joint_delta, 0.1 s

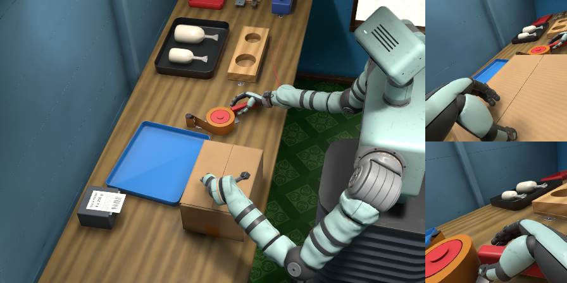R joints 12 20 14 56 101 -22 -6, 533 -414 35, 68 57 -46, 64 -76 0, 37, tips 13 15 105, 17 65 105, 4 65 105. L joints 25 22 -23 98 67 -78 34, 473 72 159, -13 -35 -93, -89 46 -5, 51, tips 13 -7 104, 18 -70 106, 4 -71 106. Torso joints 338. Base. Camera 126 1134 1585, 21 -64 -73, -96 -26 -5

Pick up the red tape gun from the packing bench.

R505495508488508497481501t500500500m500500500 L499497499495499504496498t500497500i500500500m499499500 B500500500
